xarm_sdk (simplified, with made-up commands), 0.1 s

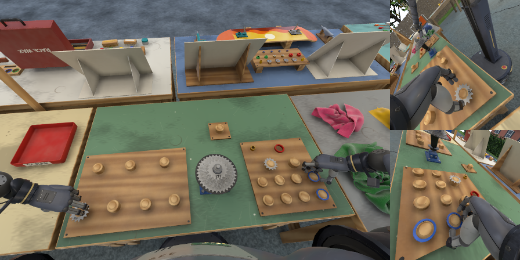R 342 -513 10, -18 19 -97, 63 77 4, 30, tips 16 15 107, 16 78 108, 6 44 74, -10 40 67, -22 39 60. L 276 402 68, 0 -4 -100, 16 99 -4, 51, tips 15 -14 124, 24 -80 126, 7 -80 125, -9 -40 66, -21 -39 59. Base. Head -5 55. Camera 122 -6 720, 57 -5 -82, -8 -100 0
right.set_servo_cartesian([341.5, -512.8, 9.7, 177.9, -14.8, 141.3])
right.set_gripper_position(269)
right.move_thumb(15.6, 15.5, 107.1)
right.move_index(15.9, 78.1, 107.5)
right.move_middle(6.2, 43.5, 74.5)
right.move_ring(-9.6, 40.2, 66.5)
right.move_little(-21.5, 38.9, 59.9)
left.set_servo_cartesian([276.3, 402.2, 67.8, -178.0, 0.2, 170.9])
left.set_gripper_position(449)
left.move_thumb(15.4, -14.1, 123.9)
left.move_index(23.5, -79.9, 125.6)
left.move_middle(6.6, -79.9, 125.3)
left.move_ring(-9.5, -40.1, 66.2)
left.move_little(-21.1, -39.3, 59.2)
base.move(0.0, 0.0, 0.0)
head.move(-4.5, 55.0)

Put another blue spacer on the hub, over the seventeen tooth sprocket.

right.set_servo_cartesian([341.4, -512.9, 9.8, 178.0, -14.8, 141.3])
right.set_gripper_position(238)
right.move_thumb(16.6, 18.4, 106.1)
right.move_index(16.9, 74.1, 107.5)
right.move_middle(5.9, 43.6, 74.9)
right.move_ring(-9.6, 40.2, 66.6)
right.move_little(-21.3, 39.7, 59.3)
left.set_servo_cartesian([276.6, 402.5, 67.5, -178.0, 0.2, 170.9])
left.move_thumb(15.3, -14.1, 123.9)
left.move_index(23.5, -79.6, 124.9)
left.move_middle(6.6, -79.5, 124.7)
left.move_ring(-9.5, -40.1, 66.0)
left.move_little(-21.7, -39.1, 59.2)
